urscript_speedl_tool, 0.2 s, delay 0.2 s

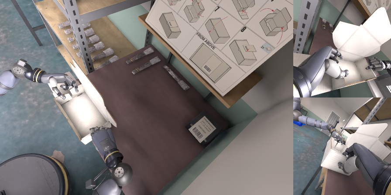R -135 693 174, -38 79 48, -40 -61 69, 3, tips 15 36 122, 16 65 125, 7 43 68, -10 41 61, -21 40 55. L -272 674 356, 62 29 -73, -75 -6 -66, 30, tips 15 -16 125, 15 -78 126, 7 -44 74, -10 -41 66, -21 -39 60. Base. Camera 1528, 11 88 46, 99 -13 0

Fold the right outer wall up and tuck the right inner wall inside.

speedl(in_tool([-0.001, 0.002, 0.002, 0.64, -0.07, 0.01]), a=5) # right
rq_move(255) # right
set_thumb([0.005, 0.015, -0.010]) # right
set_index([0.005, -0.014, -0.006]) # right
set_middle([0.000, 0.005, -0.004]) # right
set_ring([0.000, 0.005, -0.004]) # right
set_little([-0.003, -0.001, -0.008]) # right
speedl(in_tool([0.000, 0.000, 0.000, 0.00, 0.00, 0.00]), a=5) # left
rq_move(170) # left
set_thumb([0.000, 0.000, 0.000]) # left
set_index([0.000, 0.006, -0.002]) # left
set_middle([-0.001, 0.005, 0.000]) # left
set_ring([0.000, 0.000, 0.000]) # left
set_little([0.000, 0.000, 0.000]) # left
set_base([0.000, 0.000, 0.00])
